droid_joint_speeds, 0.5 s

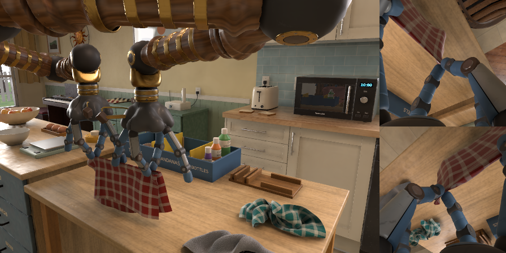R joints 69 89 -105 147 77 -83 68, 400 -256 167, 0 0 -100, 98 18 0, 0, tips 0 -9 179, 116 0 177, 0 10 178, -116 0 177. L joints 23 75 -95 135 76 -97 122, 383 -29 169, 0 0 -100, -98 -17 0, 0, tips 0 9 179, 116 0 177, 0 -8 180, -116 0 177. Torso joints 414. Base. Camera -69 -758 437, 77 60 -23, 62 -79 0

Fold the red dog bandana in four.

[-0.05, -0.04, -0.04, -0.10, -0.04, 0.02, -0.04, 1.00, 0.000, 0.000, 0.000, 0.000, 0.000, 0.000, 0.000, 0.000, 0.000, 0.000, 0.000, 0.000, 0.03, 0.00, -0.04, -0.11, -0.04, 0.06, -0.13, 1.00, 0.000, 0.000, 0.000, 0.000, 0.000, 0.000, 0.000, 0.000, 0.000, 0.000, 0.000, 0.000, -0.001, 0.000, 0.000, 0.000]
